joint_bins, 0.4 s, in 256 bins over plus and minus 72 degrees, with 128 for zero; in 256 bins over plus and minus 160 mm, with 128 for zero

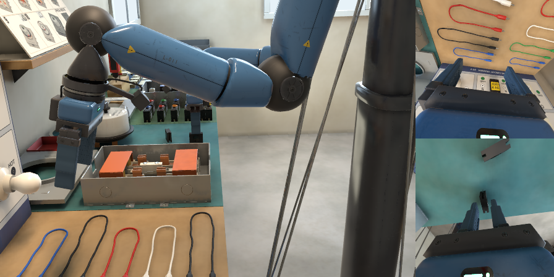R joints 23 -11 102 0 -91 156, 343 -326 51, 0 0 -100, 2 -100 0, 29. L joints 11 10 106 0 -101 -11, 525 305 203, 24 5 -97, -1 100 5, 94. Torso joints 845. Base. Camera 303 926 475, 0 -94 -35, -100 1 -3

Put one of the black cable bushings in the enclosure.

128 129 122 128 133 128 79 128 128 128 128 128 128 255 128 128 128 128
